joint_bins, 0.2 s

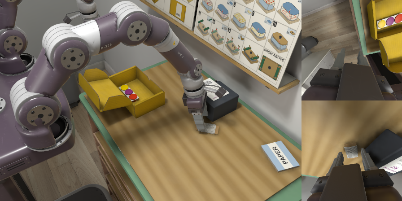R joints 2 43 29 73 -21 26 -118, 550 -245 51, 16 -17 -97, 72 69 0, 56. L joints 11 19 9 124 0 28 -37, 374 251 172, 1 0 -100, -44 -90 0, 41. Torso joints 758. Base. Camera 56 -812 814, 34 66 -67, 86 -51 -6

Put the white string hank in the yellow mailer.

128 129 129 127 126 127 130 153 128 128 128 128 128 128 128 111 128 128 128 128
